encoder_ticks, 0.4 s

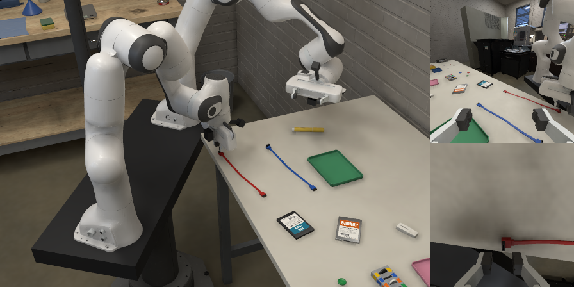R joints 25 9 31 146 -11 26 22, 302 25 37, 0 0 -100, 70 -71 0, 26. L joints -16 28 20 111 74 92 -137, 600 127 208, -26 -97 0, -97 26 0, 80. Camera 733 -1480 1118, -23 79 -56, 97 25 -5
2336,2155,2400,3711,1921,2346,2293,26,1870,2366,2275,3310,2895,3096,493,80

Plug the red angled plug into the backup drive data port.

2347,2191,2377,3705,1878,2322,2320,0,1870,2366,2275,3309,2894,3096,493,80
